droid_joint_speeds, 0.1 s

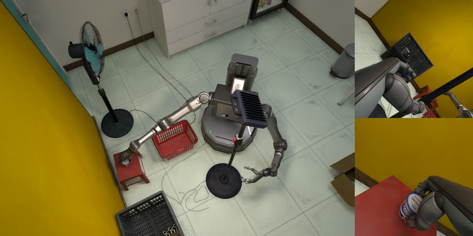R joints 51 51 24 23 -44 18, 773 -825 348, 12 -11 -99, 71 -69 16, 54, tips 18 19 148, 25 91 149, 5 91 149, -15 86 145, -33 88 130. L joints 9 35 106 107 -49 30, 577 232 464, -8 -100 0, -100 8 0, 75, tips 18 -9 148, 25 -102 149, 4 -102 149, -15 -103 145, -33 -105 130. Torso joints 170. Camera 1272 26 2496, -44 -22 -87, -32 94 -7

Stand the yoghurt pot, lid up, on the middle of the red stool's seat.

[-0.04, 0.00, 0.07, -0.01, -0.04, 0.04, 0.65, 0.000, 0.000, 0.000, 0.000, 0.000, 0.000, 0.000, 0.000, 0.000, 0.000, 0.000, 0.000, 0.000, 0.000, 0.000, 0.00, 0.00, 0.00, 0.00, 0.00, 0.00, 0.34, 0.000, 0.000, 0.000, 0.000, 0.000, 0.000, 0.000, 0.000, 0.000, 0.000, 0.000, 0.000, 0.000, 0.000, 0.000, 0.000]
